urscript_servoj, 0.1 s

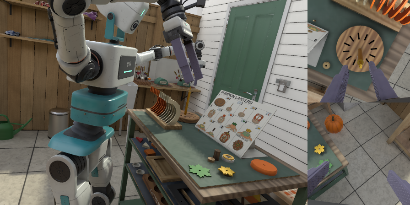R joints 153 51 -112 113 107 -90 66, 441 -252 401, 49 -9 -87, -17 -99 0, 128. L joints 131 72 -114 57 92 -108 -129, 410 633 275, 1 1 -100, -93 38 -1, 44. Torso joints 402. Base. Camera 459 -904 459, -18 95 -24, 96 22 16
servoj([2.6655, 0.8921, -1.9629, 1.9734, 1.8737, -1.5774, 1.1464]) # right
rq_move(0) # right
servoj([2.2829, 1.2499, -1.9949, 0.9955, 1.6044, -1.8916, -2.2521]) # left
rq_move(167) # left
set_torso([0.402])
set_base([0.000, 0.000, 0.0000])

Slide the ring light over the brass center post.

servoj([2.6659, 0.8913, -1.9623, 1.9711, 1.8747, -1.5783, 1.1449]) # right
servoj([2.3028, 1.2483, -1.9968, 1.1713, 1.6084, -1.8694, -2.1272]) # left
rq_move(87) # left
set_base([0.000, 0.000, -0.0001])
